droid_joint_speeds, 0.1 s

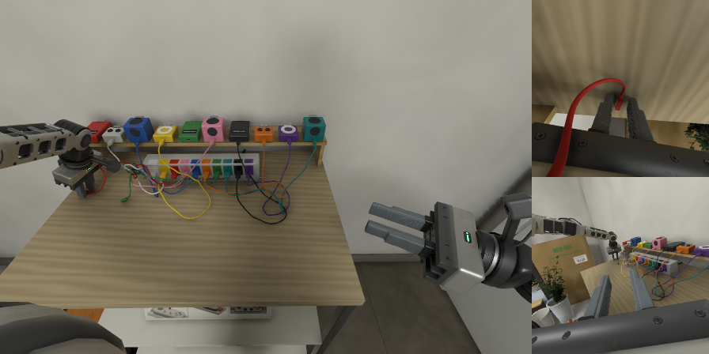R joints 35 49 -53 110 144 -40 93, 390 -25 217, 4 100 0, 100 -4 1, 29. L joints 57 76 -84 52 77 -62 87, 331 718 18, -9 35 -93, -97 -24 1, 22. Torso joints 466. Base. Head 25 42. Camera 116 35 506, 67 31 -67, 42 -91 0

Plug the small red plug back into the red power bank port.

[0.00, 0.00, 0.00, 0.00, 0.00, 0.00, 0.00, 0.74, -0.01, 0.00, 0.00, 0.02, 0.00, 0.00, 0.02, 0.80, 0.000, 0.000, 0.000, 0.00, 0.00, 0.00]
